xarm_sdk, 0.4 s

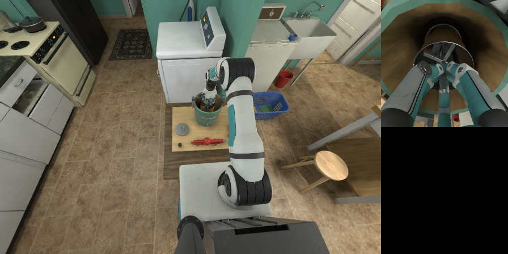R 699 -6 218, 1 0 -100, 88 -47 1, 4, tips 0 -9 146, 8 -2 147, 4 8 147, -7 9 147, -12 -4 146. Base. Camera 11 182 1039, 50 -4 -86, -8 -100 0
arm.set_servo_cartesian([699.2, -6.4, 217.7, 179.4, -0.2, 62.0])
arm.set_gripper_position(20)
arm.move_thumb(0.0, -9.3, 146.5)
arm.move_index(7.7, -2.3, 146.8)
arm.move_middle(4.2, 7.8, 146.6)
arm.move_ring(-6.9, 9.2, 146.8)
arm.move_little(-11.7, -3.6, 146.0)
base.move(0.0, 0.0, 0.0)

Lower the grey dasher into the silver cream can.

arm.set_servo_cartesian([698.7, -6.7, 217.5, 179.4, -0.1, 63.3])
arm.set_gripper_position(45)
arm.move_thumb(0.0, -12.7, 146.0)
arm.move_index(10.8, -3.5, 146.3)
arm.move_middle(5.8, 10.2, 146.1)
arm.move_ring(-8.9, 11.7, 146.1)
arm.move_little(-14.5, -4.7, 145.6)
base.move(0.0, 0.1, 0.0)
